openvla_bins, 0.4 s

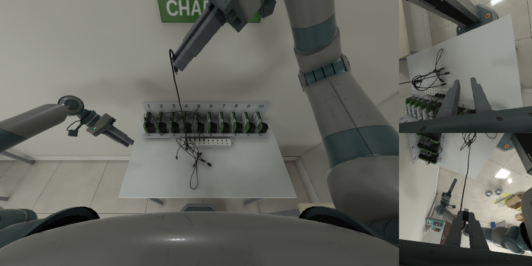R -46 -167 309, -69 54 48, 26 80 -54, 15. L -351 50 667, 55 59 60, -83 31 46, 27. Base. Head 0 56. Camera 804, 0 -56 -83

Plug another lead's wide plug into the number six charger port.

128 128 128 128 128 128 0 128 128 128 128 128 128 53 128 128 128 128 128
